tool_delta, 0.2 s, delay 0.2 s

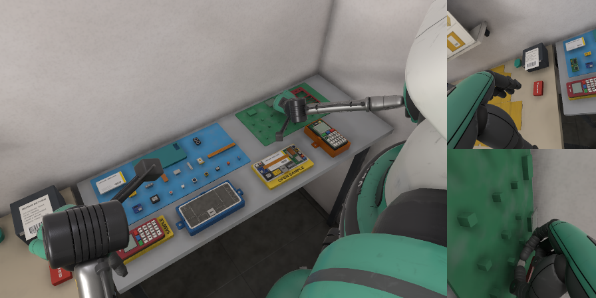R 219 809 884, 50 72 48, -70 0 72, 2, tips 18 33 106, 18 58 108, 7 44 67, -10 42 59, -21 40 54. L -218 472 211, 0 100 0, 83 0 -56, 96, tips 15 12 123, 21 -106 124, 4 -106 125, -12 -107 122, -28 -104 102. Base. Camera 812, -3 75 66, 100 3 0

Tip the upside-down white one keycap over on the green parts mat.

R500500500500500500504t500497500i499503500m500500500r500500501l500500500 L500500500 B500500500
